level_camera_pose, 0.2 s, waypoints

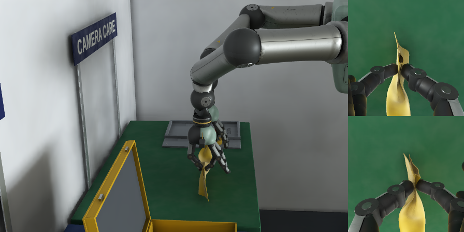R 101 660 1629, -3 100 2, 99 3 -12, 1, tips 0 1 143, 23 77 145, 0 20 145, -23 77 145. L 74 661 1413, -2 100 0, -99 -2 12, 1, tips 0 2 144, 23 -86 142, 0 -17 146, -23 -78 145. Base. Camera 792, -1 32 95, 100 2 0
R525665657497600502599503488001t500500500i500500500m500500500r500500500 L518665603498600500401498512001t500500500i500500500m500500500r500500500 B500500500

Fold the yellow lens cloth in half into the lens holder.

R530658655498600502597503476000t500504498m500493498 L516658603499600500403499524000t500495498i500497498m500509497 B500500499
